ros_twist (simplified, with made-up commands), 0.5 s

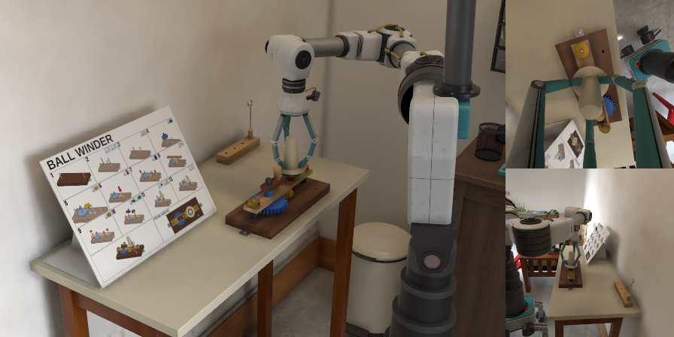R 377 -295 110, 0 0 -100, -43 90 0, 35, tips 0 -22 199, 21 12 199, -21 12 199. Base. Camera 63 1324 869, 23 -88 -43, -97 -25 1

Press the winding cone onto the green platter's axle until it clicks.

twist: {linear: {x: -0.001, y: -0.002, z: -0.022}, angular: {x: 0.00, y: 0.00, z: 0.00}}
gripper: {position: 0.020}
thumb: {thumb_x: 0.000, thumb_y: 0.000, thumb_z: 0.000}
index: {index_x: 0.000, index_y: 0.000, index_z: 0.000}
middle: {middle_x: 0.000, middle_y: 0.000, middle_z: 0.000}
cmd_vel: {linear: {x: 0.000, y: 0.000}, angular: {z: 0.000}}
